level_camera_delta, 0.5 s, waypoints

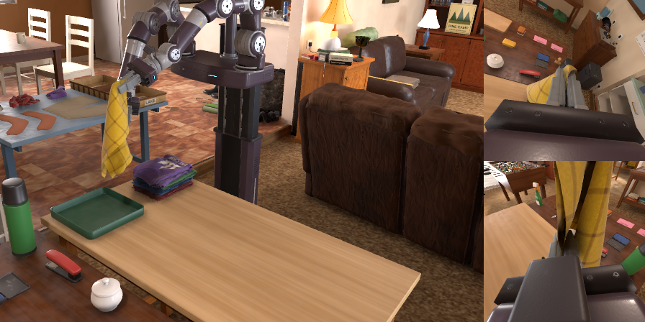R -374 531 1511, 21 26 -94, -95 -16 -26, 7. L -382 412 1488, -65 42 -63, -76 -29 59, 7. Base. Camera 1711, 2 40 91, 100 -5 0

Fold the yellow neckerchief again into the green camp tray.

R476485522499505526498 L498494511518490518499 B500500500
